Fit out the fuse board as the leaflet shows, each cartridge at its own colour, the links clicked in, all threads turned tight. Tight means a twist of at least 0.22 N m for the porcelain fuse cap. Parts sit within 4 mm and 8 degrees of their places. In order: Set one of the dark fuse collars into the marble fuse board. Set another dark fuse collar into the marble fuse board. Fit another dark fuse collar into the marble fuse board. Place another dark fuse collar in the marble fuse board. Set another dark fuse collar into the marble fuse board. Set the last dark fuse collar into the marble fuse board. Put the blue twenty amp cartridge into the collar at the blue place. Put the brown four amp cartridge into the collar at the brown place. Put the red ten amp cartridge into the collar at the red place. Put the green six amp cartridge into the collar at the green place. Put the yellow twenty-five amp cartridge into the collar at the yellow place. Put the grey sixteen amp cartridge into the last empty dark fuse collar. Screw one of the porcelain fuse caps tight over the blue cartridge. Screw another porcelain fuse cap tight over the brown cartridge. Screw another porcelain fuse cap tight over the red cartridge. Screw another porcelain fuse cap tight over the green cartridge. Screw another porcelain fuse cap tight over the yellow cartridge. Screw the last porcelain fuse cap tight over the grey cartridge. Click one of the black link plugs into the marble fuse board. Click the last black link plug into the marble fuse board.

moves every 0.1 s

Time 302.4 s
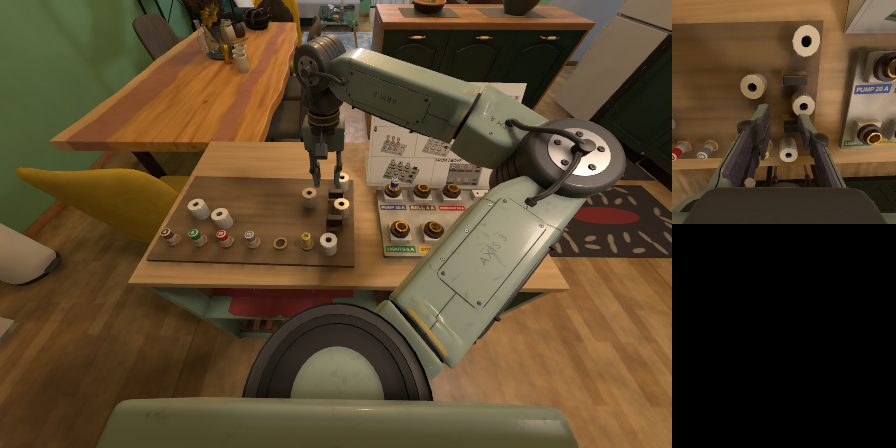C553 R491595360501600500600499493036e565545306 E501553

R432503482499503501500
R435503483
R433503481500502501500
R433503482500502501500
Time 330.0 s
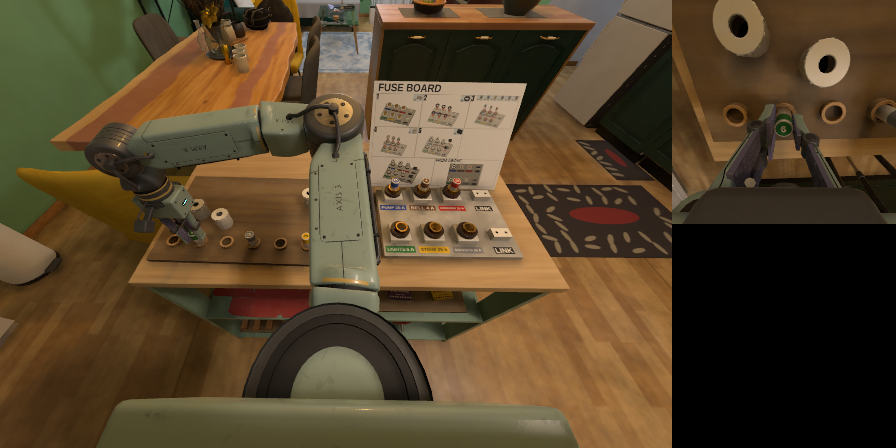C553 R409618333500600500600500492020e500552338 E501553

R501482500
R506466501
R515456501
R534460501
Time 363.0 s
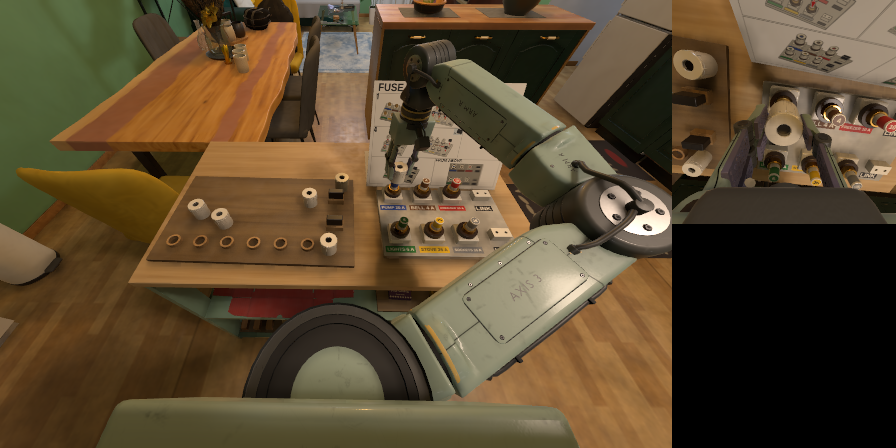C553 R544600374500600500599500511041e578553291 E501553

R500514500e501503500
R500515500
R500514500
R500511500
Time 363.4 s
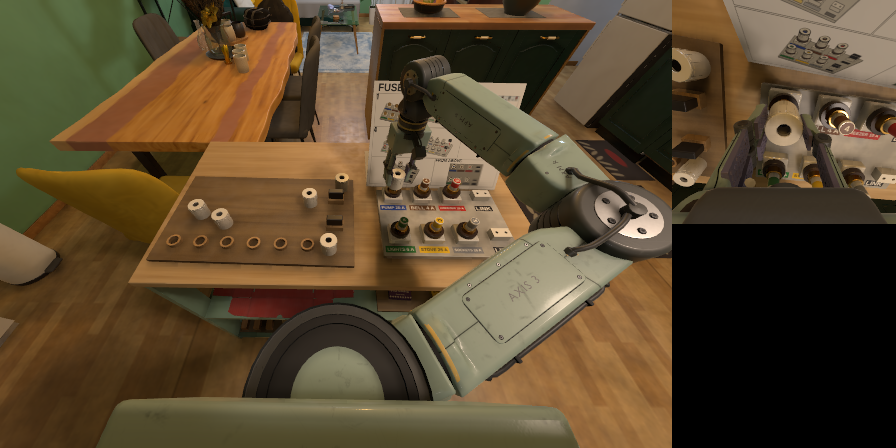C553 R544606374500600500599500511041e579555291 E501553

R500509500
R500505499
hold
hold
R501501500500505500500
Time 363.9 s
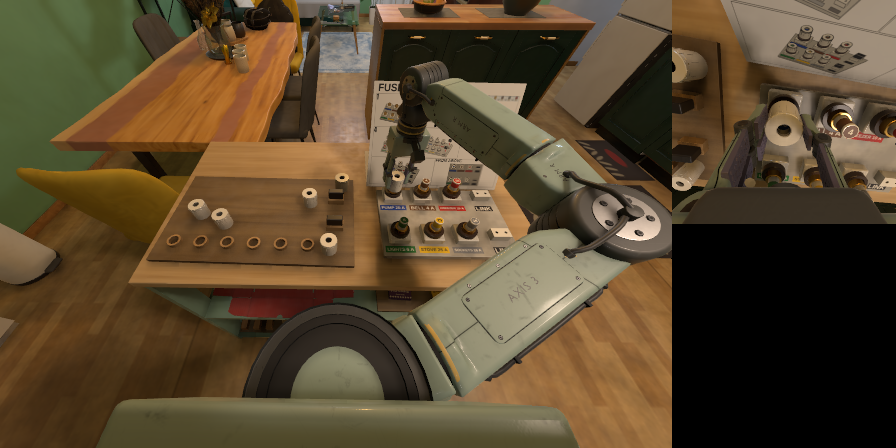C553 R544608374500600500599500511041e579556291 E501553

R501501500500514500500
R501501500500532500500
R501501500500549500500
R501501499500558500500
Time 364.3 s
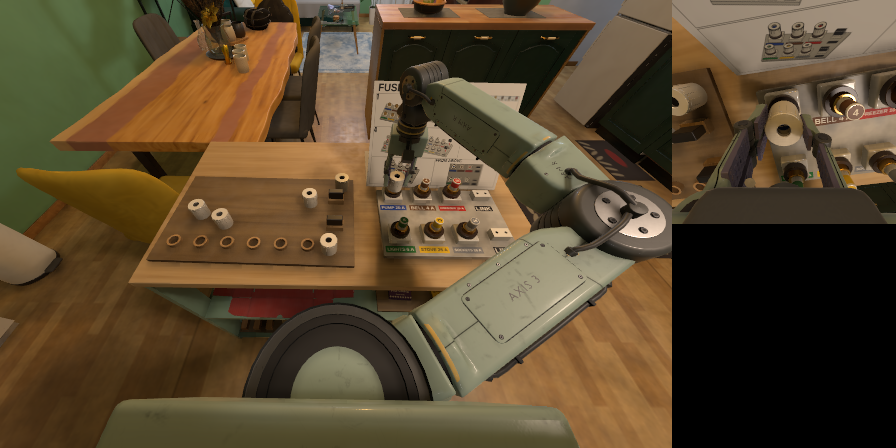C553 R544608374500600500598500480041e579555290 E501553

R501501499500559500500
R501501499500559501500
R501501499500561501500
R500501499500560500500
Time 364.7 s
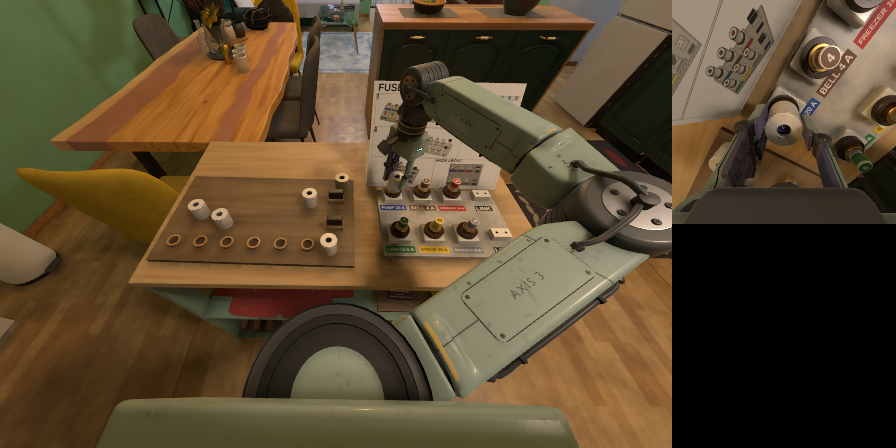C553 R544608373500600500541500409041e578551290 E501553

R500501499500560500500
R500501499500561500500
R500501499500561500500
R500501499500561500500
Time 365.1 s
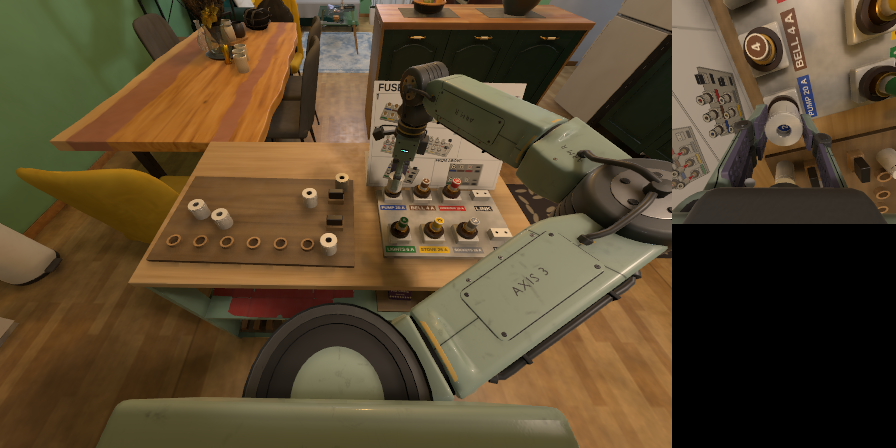C553 R544608373500600500458500409041e577546289 E501553

R500501499500560500500e499497500
R500501499500560500500
R500501499500560500500e501502500
R500501500499560500500e501504501
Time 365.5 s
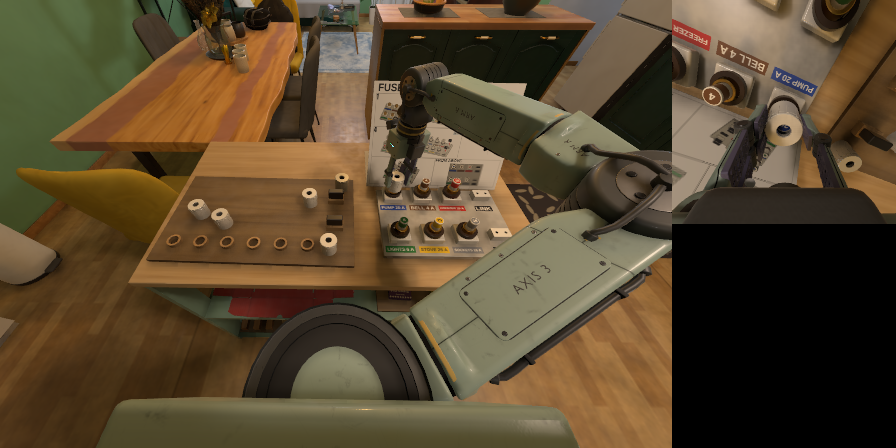C553 R544608373500600500404500473041e576544289 E501553

R500501500499560500500
R500501500500561500500e500501500
R500501500500560500500e501503500
R500501500500560500500
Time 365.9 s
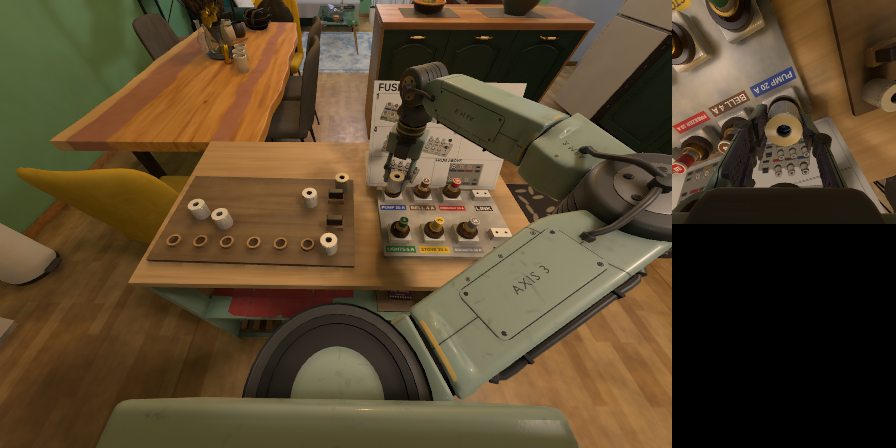C553 R543608373500600500416500554041e576545289 E501553

R500501500500560500500e501501499
R500501500500559500500e501503500
R500501500500560500500
R500501500500560500500e501502500
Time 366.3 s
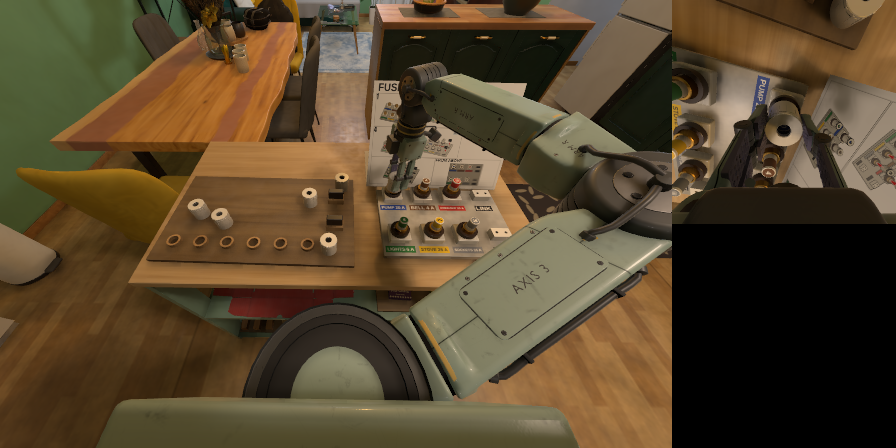C553 R543608373500600500487500599041e576544289 E501553

R501501500500559500500
R501501500500560501500
R501501500500556500500e497491498
R501501500500537500500
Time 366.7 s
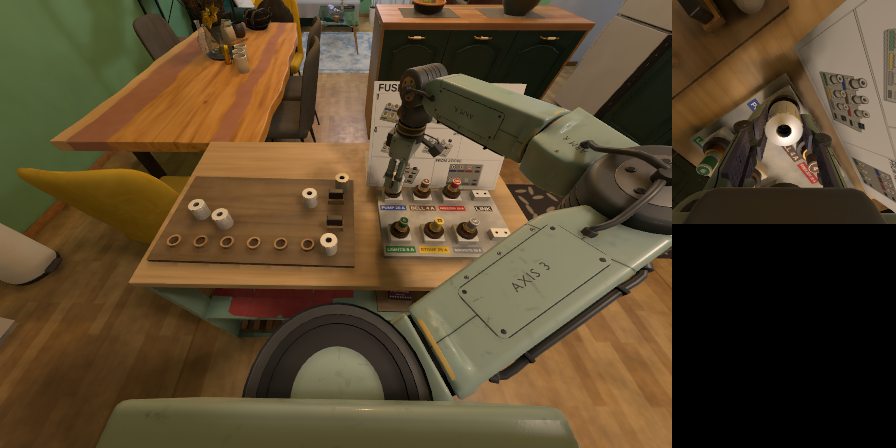C553 R544609374500600500556500583041e575542289 E501553

R500501500500515500500
hold
hold
R501501500500494500510
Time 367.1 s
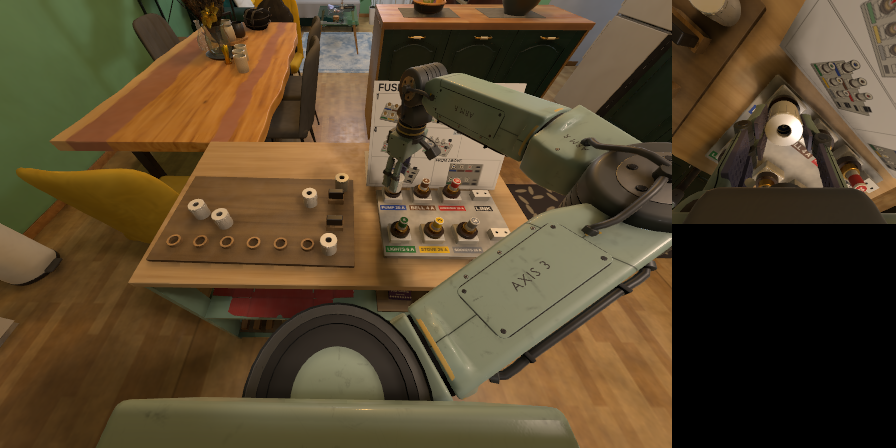C553 R543609374500600500574500567041e575542289 E501553

R501501500500485500509
R500500500500468500500
R499499500500451500500
R499500500500443500500
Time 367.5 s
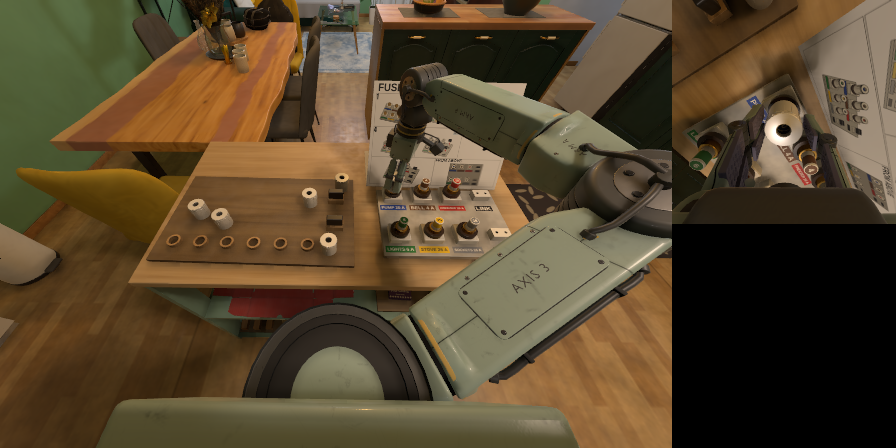C553 R543609374500600500540500592050e576544289 E501553

R500500500500441500500
R500500500500441500500
R501500500500441500500
R500500500500440500500
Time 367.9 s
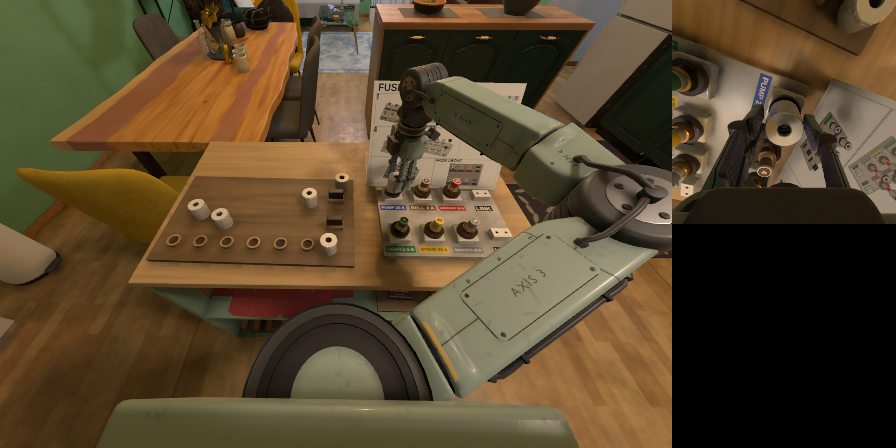C553 R544609373500600500459500591050e578549290 E501553

R500500500500440500500
R499500500500441500500
R500500500500442500500
R500500500500441500500
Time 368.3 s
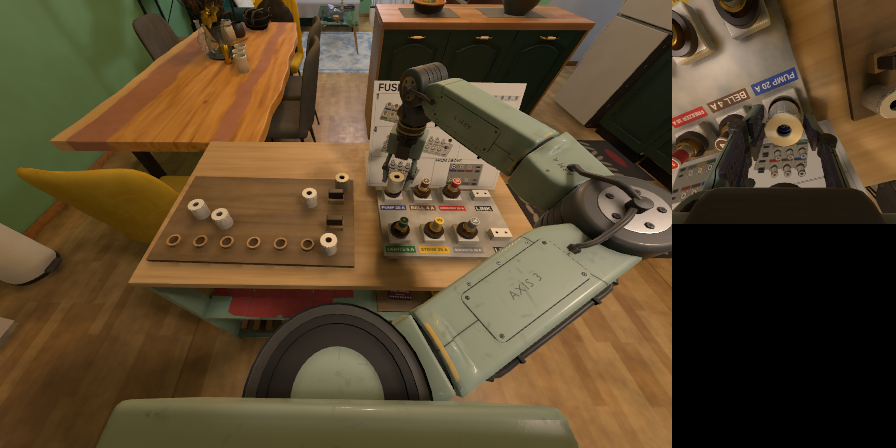C553 R544609373500600500408500539050e578553290 E501553

R500500500500441500500
R500500500500440500500
R500500500500441500500
R500500500500440500500
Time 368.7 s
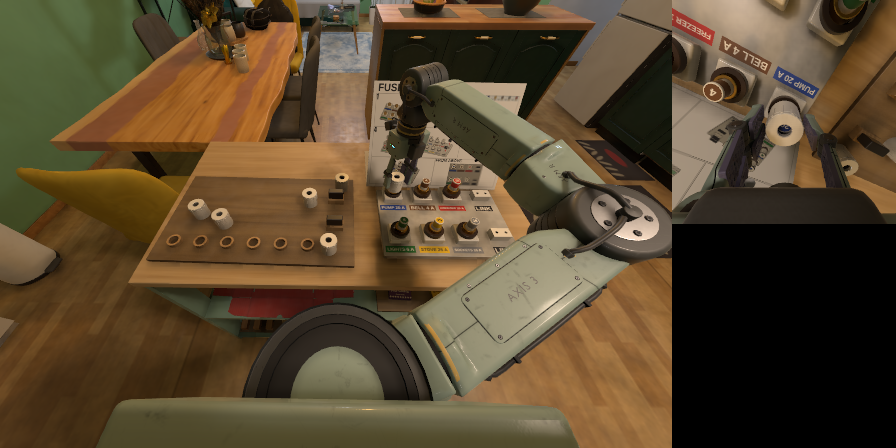C553 R544609373500600500410500457050e579557291 E501553

R500500500500441500500
R500500500500440500500e501511502
R500501500500441500500
R500500500500441500500
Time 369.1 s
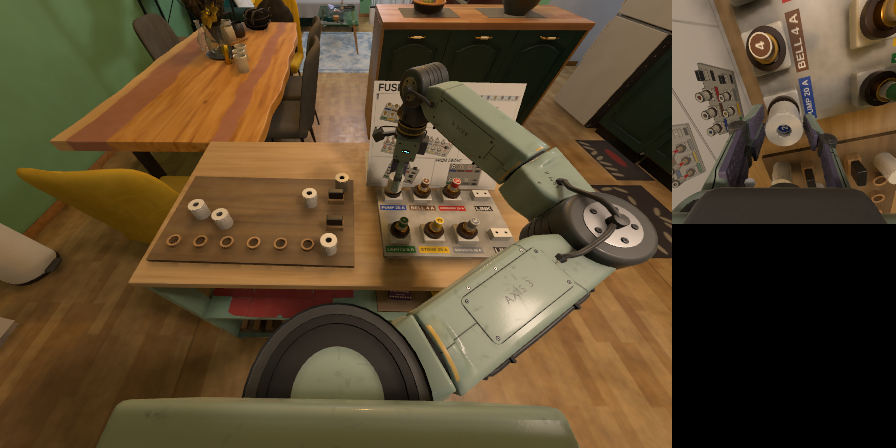C553 R544609373500600500482500402050e579561291 E501553

R500500500500441500500
R500500500500441500500
R500500500500441500500
R499500500500441500500e500500500
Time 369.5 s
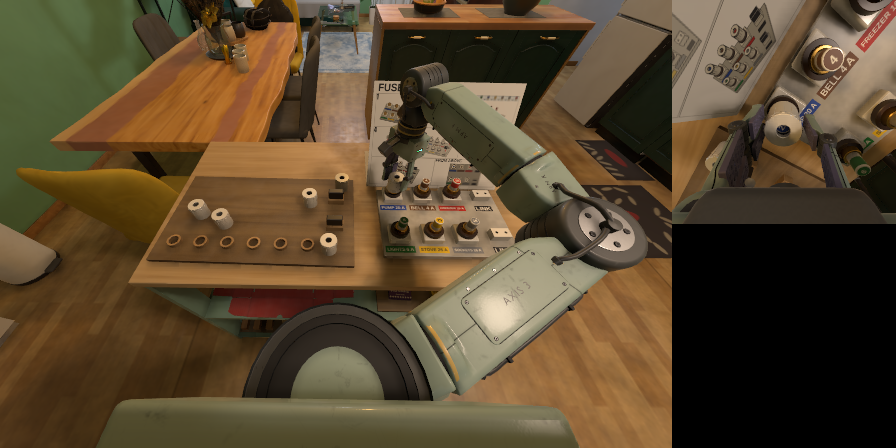C553 R544609373500600500553500415050e579563292 E501553

R499500500500444500500e499490499
R500500500500463500500
hold
R500500500500498500500
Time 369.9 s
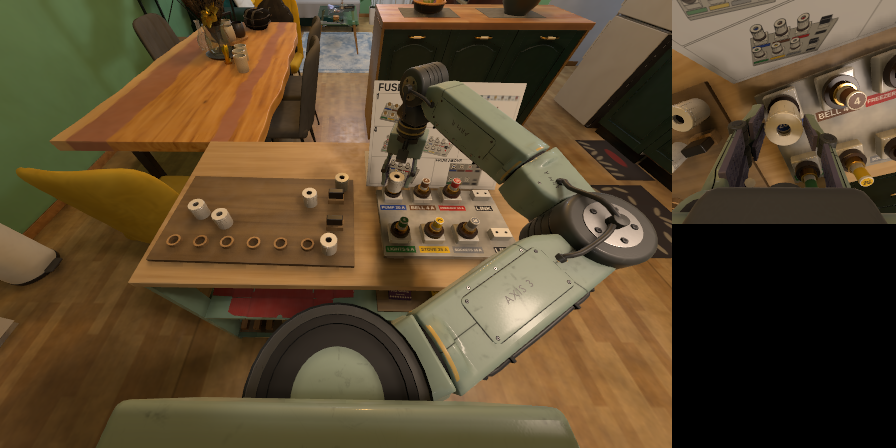C553 R544608373500600500593500463050e579561291 E501553

hold
R500500500500501500487
R500500500500506500500
R500501500500514500500
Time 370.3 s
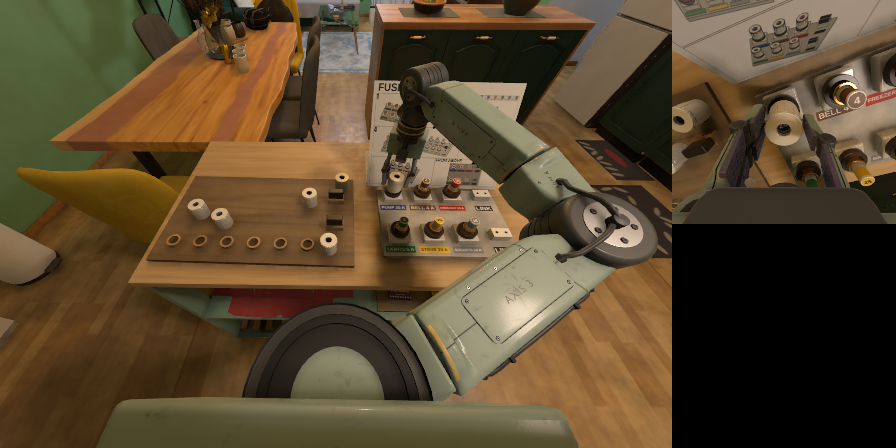C553 R544609373500600500592500461046e579561291 E501553

R500501500500532500500
R500501500500549500500
R500501500500559500500
R500501500500560500494
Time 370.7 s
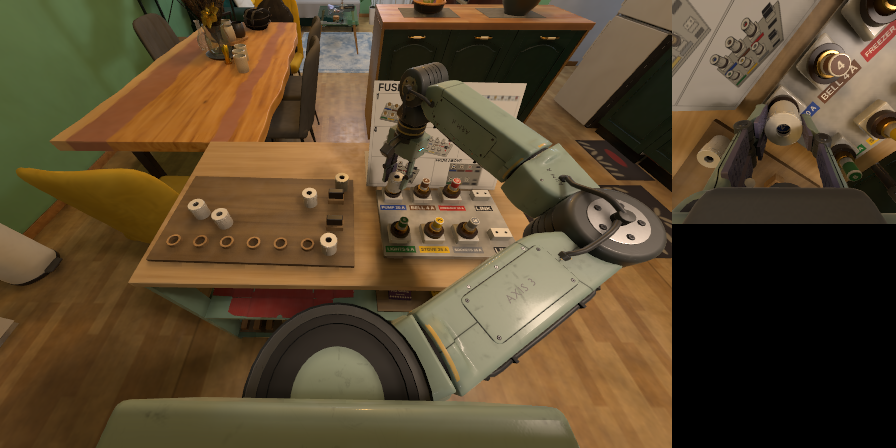C553 R544609373500600500562500422041e579558291 E501553

R500501500500562500500
R500501500500560500500
R500501500500560500500
R500501500500561500500
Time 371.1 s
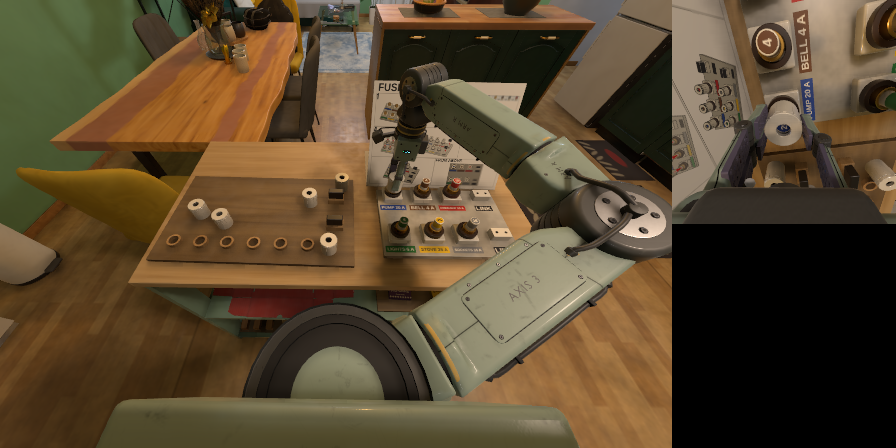C553 R543609373500600500470500405041e579555290 E501553

R500501500500561500500
R501501500500561500500
R501501500500561500500
R501501500500561500500
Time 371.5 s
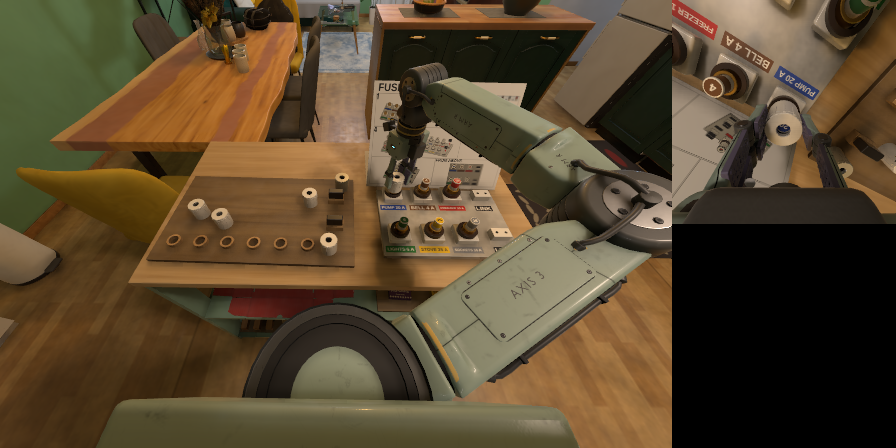C553 R544609373500600500408500461041e578550290 E501553

R501501500500561500500
R501501500500561500500
R501501500500561500500
R501501500500562500500
